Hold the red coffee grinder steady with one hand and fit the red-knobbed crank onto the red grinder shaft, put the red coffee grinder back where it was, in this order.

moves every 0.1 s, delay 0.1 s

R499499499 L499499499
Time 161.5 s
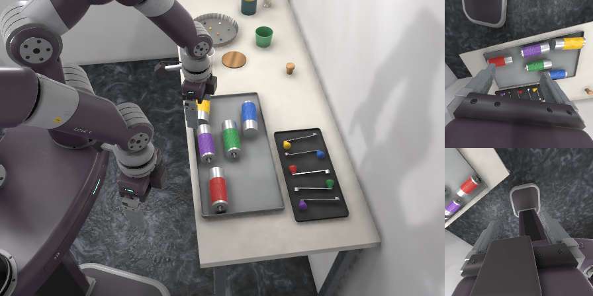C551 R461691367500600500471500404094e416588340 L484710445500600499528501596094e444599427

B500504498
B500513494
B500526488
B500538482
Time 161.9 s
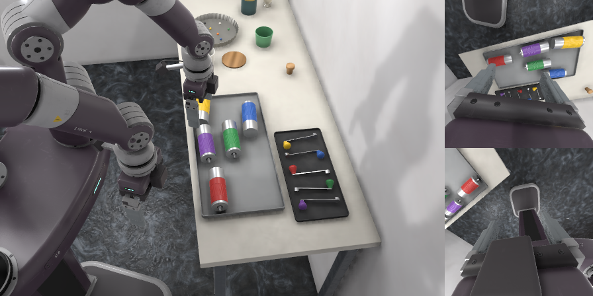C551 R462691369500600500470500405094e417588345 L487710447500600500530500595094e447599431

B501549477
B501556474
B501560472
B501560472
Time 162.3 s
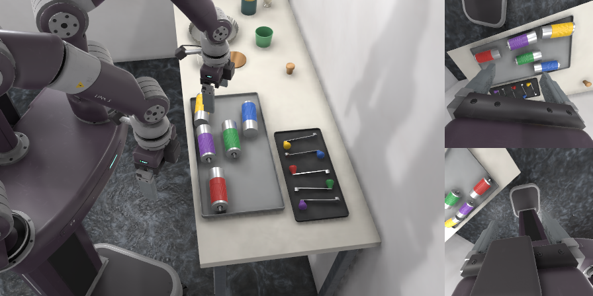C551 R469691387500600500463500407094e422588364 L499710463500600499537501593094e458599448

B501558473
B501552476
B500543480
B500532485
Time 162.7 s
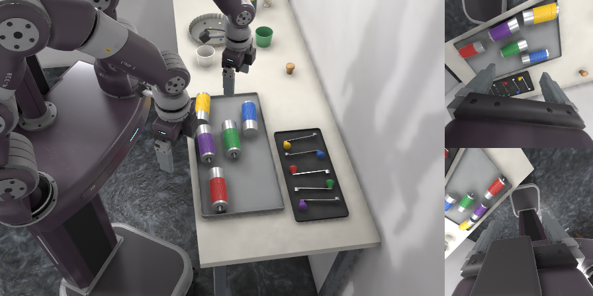C551 R478691403500600499456499410094e428588382 L514710477500600499544501590094e469599464

B500519491
hold
hold
hold
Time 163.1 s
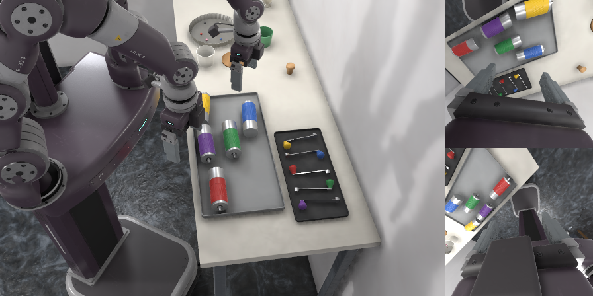C551 R478691404500600500455500411094e429588386 L515710477500600499545501589094e472599467

hold
hold
hold
hold
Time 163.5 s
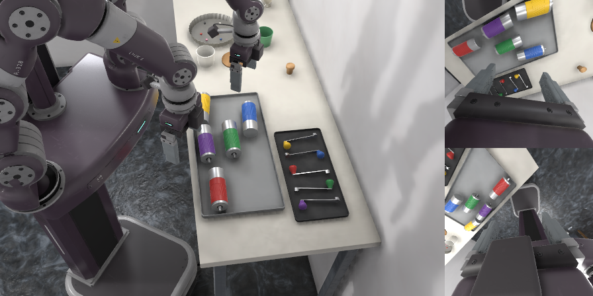C551 R479691405500600500455500411094e430588386 L515710478500600499545501589094e472599467

hold
R500505499500494500500 L504502494501507500500
R502511501500487500500e506503502 L511506491501515500500e515502498
R504516503500481500500e512507506 L517510487502523500500e520504496
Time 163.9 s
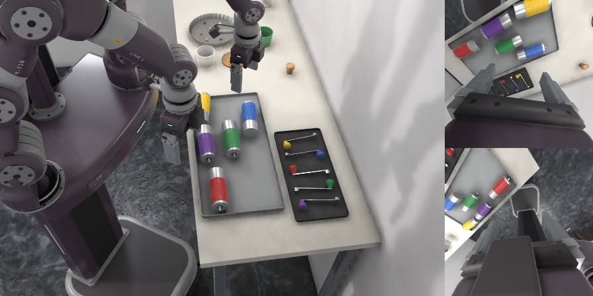C551 R479693405500600500463500407094e431589387 L517711476500600500554500584094e475600467

R505519503500478500474 L520511484503528499474
R505521503500476500500 L522512482503530499500
R504522503500476500500 L522512482502530499500
R504521503501476499500 L521512482502530499500
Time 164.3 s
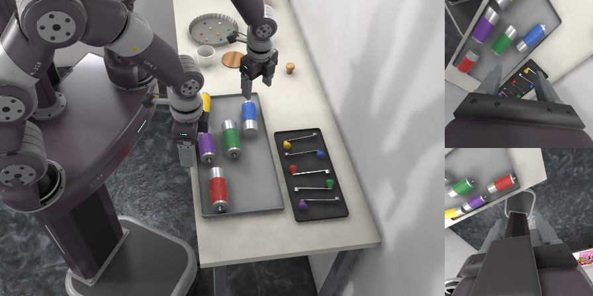C551 R482702407499600499496499400068e438594390 L526717470501600504583497555068e484604463

R504520503501476499500 L521511483502530499500
R504520503500475500500 L522511482503530498500
R504521503500475500500 L522511482503530498500
R504521504500476499500 L522512482502530499500
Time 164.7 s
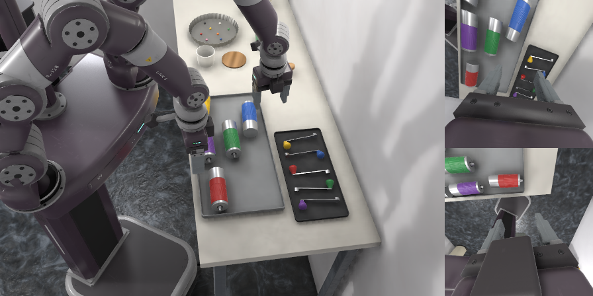C551 R484711408499600499532500405068e445599393 L535722462504600507599495515068e491609459

R504521503501476499500 L522512482502530499500
R505520503501476499500 L522512482502530499500
R505521503500476500500 L522512482503530498500
R504522504500476500500 L521512482503530498500
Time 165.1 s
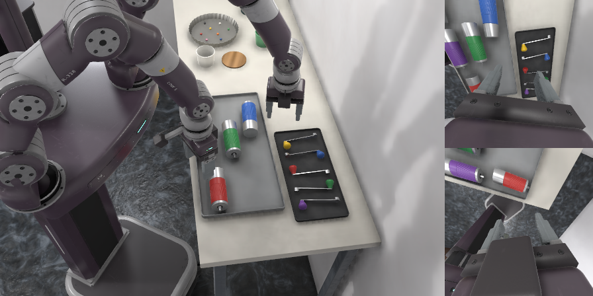C551 R487721410500600500566500425068e451605396 L546728454509599508594495466068e498615454

R504522504500475500500 L522512482502530499500
R505522504500476499500 L522513482502530499500
R505523504501476499500 L521515483503530499500
R505523504501476499500 L521517482503530499500
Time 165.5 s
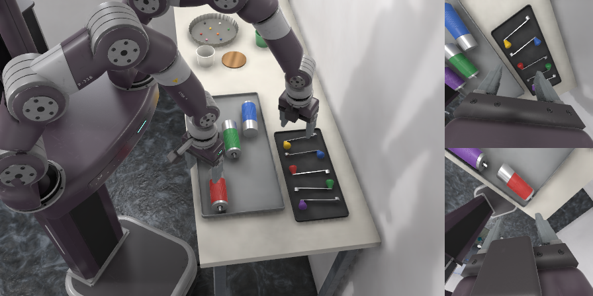C551 R489730412500600500586500449068e457613398 L554734448512599507575496433068e504622450

R506524503500476499500 L521519482502530499500
R506526504500476499500 L520522482502530498500
R507528505500476500500 L520527483502530498500
R508532506500477500500 L517535486502527499500
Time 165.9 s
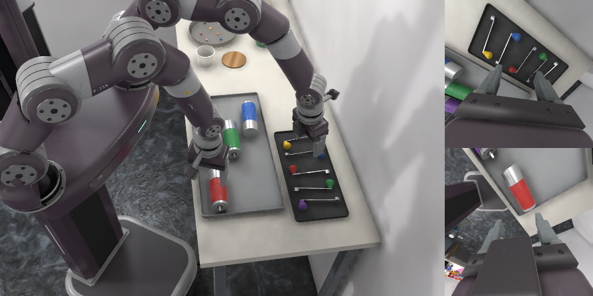C551 R493741413500600500598500482068e462623401 L563744440515599505539498408068e511633446

R509534507501480499500 L514541488502523499500
R508530506501485499500 L510538491501518498500
R506522504500490499500 L505529494501513498500
R502512502500494499500 L502514497500507499500
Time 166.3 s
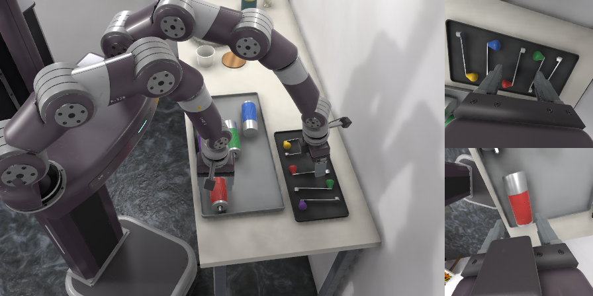C551 R497754416499600500600501506068e467635404 L568759436517599503513500401068e516648444

hold
R499499500 L499499500
hold
hold
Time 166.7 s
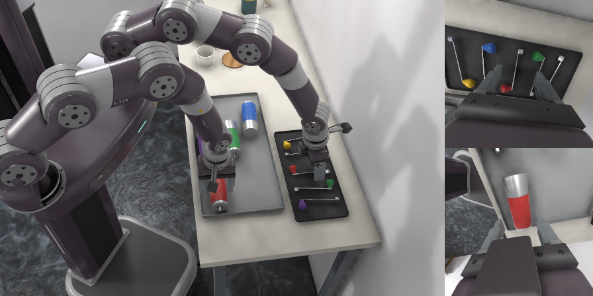C551 R497755416500600500600500508068e468636404 L568761436517599502511500401068e516649444

hold
hold
L498498499
R498498500 L498497499
L498497499
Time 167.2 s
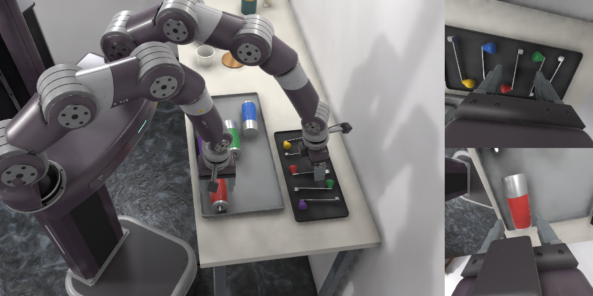C551 R497755416500600500600500507068e468636404 L568760436517599502511500401068e516649444

hold
hold
hold
R500503502 L499502502500500499460
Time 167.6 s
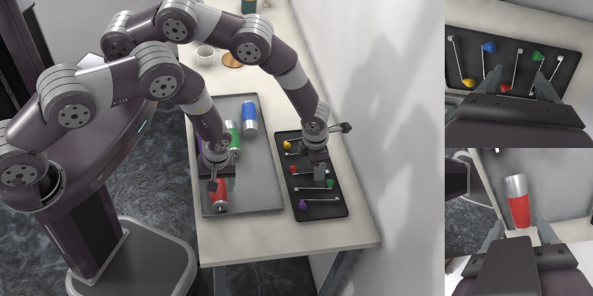C551 R497755416500600500600500507068e468636404 L568760436517599502511500401068e516649444

R501509505 L500507505500500499460
R501515505 L501512506500501500479
R501519503 L501514505
R500520501 L501514502
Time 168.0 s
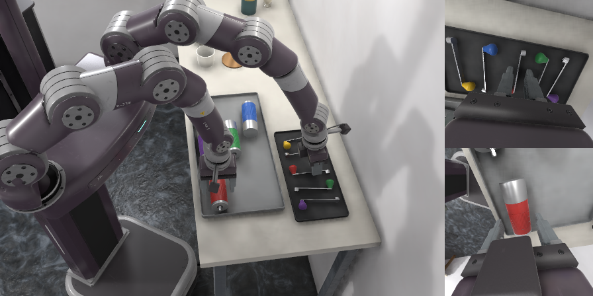C551 R498762418500600500600500507068e469641406 L569766438517599502510500400026e517653445

R499518500 L499513500
R498513499 L499509500
R498509499 L498505500
L499501500
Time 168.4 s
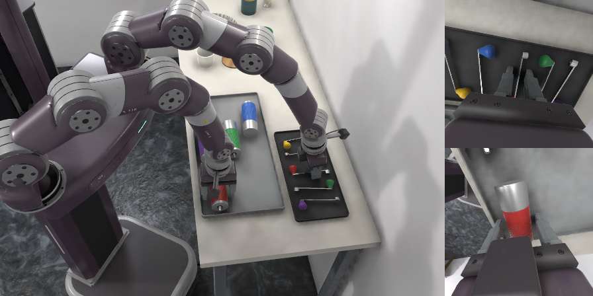C551 R498767418500600500600500507068e470647406 L569769438517598502510500400026e517657445

hold
hold
R499499500500500500460 L499499499500500499474
R499499500500500500460
R499499500500500500460
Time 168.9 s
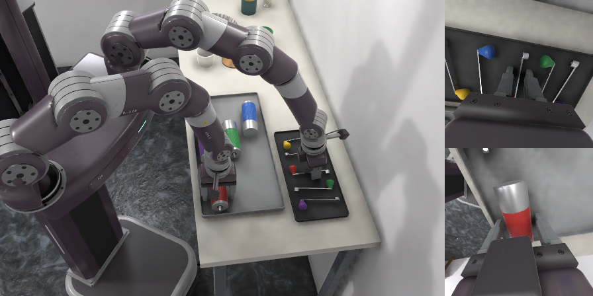C551 R498767418500600500600500507047e470647406 L569770438518598502510500400004e517657445

R498499499500500500490
R498499499500500500490
R499499499500500500490
hold
R499499500
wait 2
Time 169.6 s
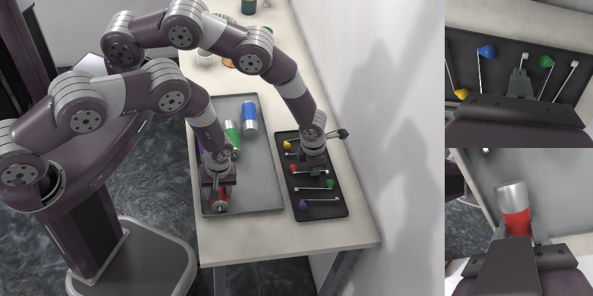C551 R498767418500600500600500507047e470647406 L569770438518598502510500401001e517657445

hold
R499491499 L498485498501500499500
R499482499 L499469496501501496500
R500474499500499500500 L500458491499504488500
R499470498500498501500 L499457485498507482500
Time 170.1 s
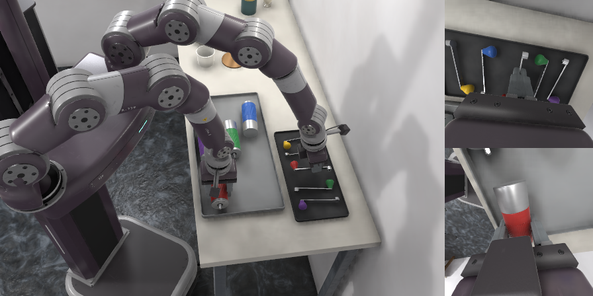C551 R498762418500600500600500508047e469642406 L569760437526597501508499400001e514647444

R501469497501494500500 L496459477494511480500
R502471496501491500500 L494466472491515482500
R503473496501489501500 L491473469489519484500
R503473496500488501500 L490477468488521486500
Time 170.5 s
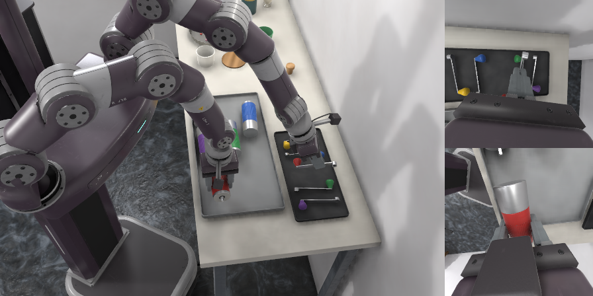C551 R499750417499600501598501519047e467632403 L567745426549585483486488402001e501639446

R504474494500488501500 L489481469487522488500
R504474493501488501500 L487484470487523490500
R504475493501488501500 L486486471487524491500
R505476493501487501500 L485488472486525491500
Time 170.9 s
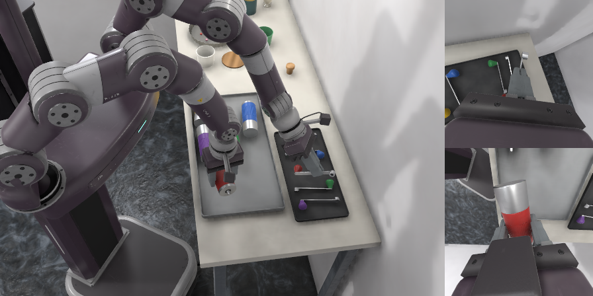C551 R501739414498600502593501537047e465625400 L562739414551572452454476415001e500636448

R506478491501487501500 L484489473486525492500
R506478491501487501500 L483491475486525492500
R507479491500486500500 L484491477486525492500
R507481490500486501500 L483492479486525492500
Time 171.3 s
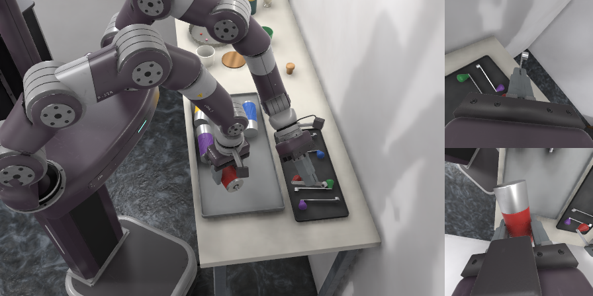C551 R504730410496600502582502557047e464620396 L555734402533552421422468446001e504641452

R507483490501486501500 L482493481487525492500
R508483490501486501500 L481494483487525492500
R508485490501485500500 L480494485486525493500
R507487491501485501500 L480494488486524493500
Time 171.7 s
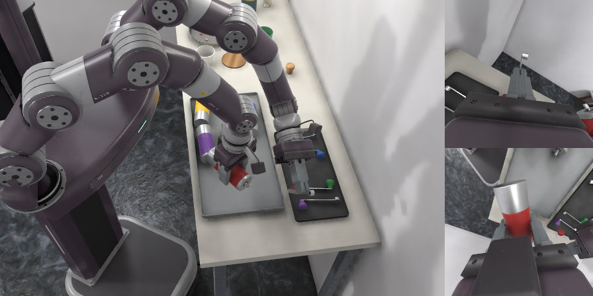C551 R507724406494600502568502573047e464617393 L547732395506533406406470483001e509651453

R508489491501485501500 L480495491486524492500
R508491491501485501500 L479495493486524491500
R507493492501485501500 L478496496485524492500
R507494493501486500500 L478495499486524492500
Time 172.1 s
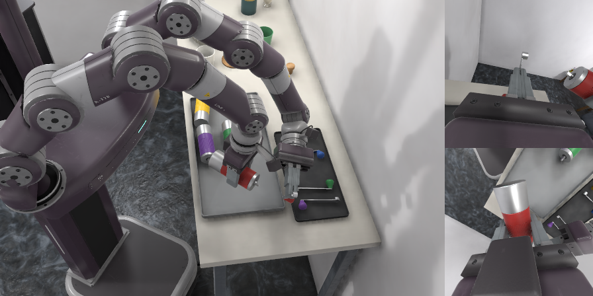C551 R511721403492600502553502585047e465617390 L539730393479517404404480517001e513664453

R505496495500488500500 L481496502488520493500
R504498497500491500500 L485497503491514494500
R501499499500495500500 L491498502494507497500
hold
